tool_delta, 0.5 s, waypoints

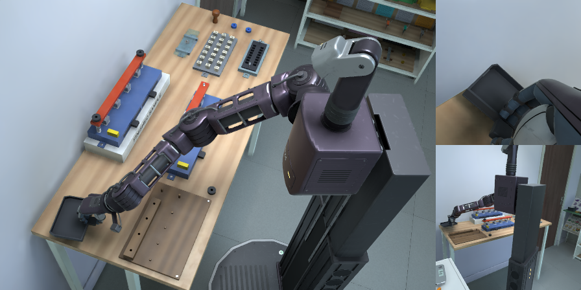R -265 1243 618, -10 99 2, -98 -10 16, 20, tips 13 22 104, 20 54 105, 6 54 105, -9 35 48, -18 34 43. Base. Camera 1284, 7 80 59, 100 -8 0

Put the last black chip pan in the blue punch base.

R498508400500500501485t502518494i499492498m499491496r500500500l500500500
